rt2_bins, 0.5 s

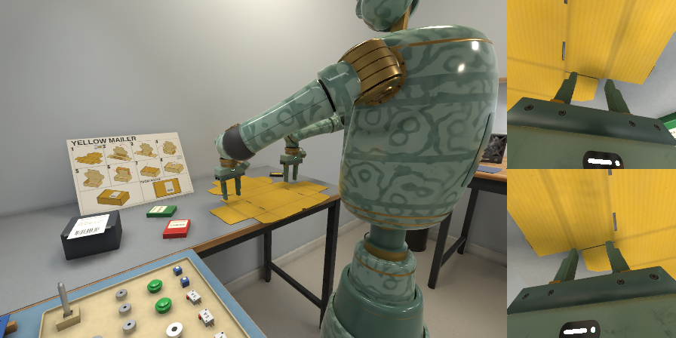R 459 -170 40, 0 4 -100, 20 98 4, 50. L 525 164 41, -2 -5 -100, 21 98 -6, 50. Base. Camera -108 780 374, 62 -74 -25, -77 -64 -1

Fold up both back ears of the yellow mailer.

0 155 115 106 132 128 129 139 154 122 106 125 129 129 139 128 128 128
